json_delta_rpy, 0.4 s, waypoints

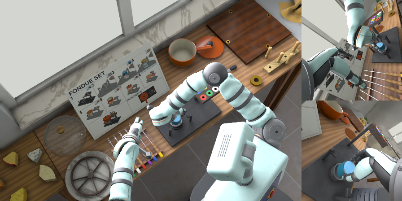R 458 -116 89, 0 0 -100, -23 -97 0, 42, tips 12 11 104, 18 65 105, 3 65 105. L 489 90 243, 11 -17 -98, -53 83 -20, 81, tips 13 10 103, 18 -89 104, 3 -90 105. Base. Camera 83 395 1558, 32 -31 -90, -76 -65 -5

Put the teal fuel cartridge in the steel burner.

{"right": {"position": {"x": 0.0, "y": 0.3, "z": -2.5}, "rotation": {"roll": 0.0, "pitch": 0.0, "yaw": -0.5}, "grip": 0.33, "thumb": {"thumb_x": 0.6, "thumb_y": 13.5, "thumb_z": -0.9}, "index": {"index_x": -1.1, "index_y": -8.7, "index_z": -1.2}, "middle": {"middle_x": 0.2, "middle_y": -4.9, "middle_z": -1.0}}, "left": {"position": {"x": -0.4, "y": 0.2, "z": 0.1}}}
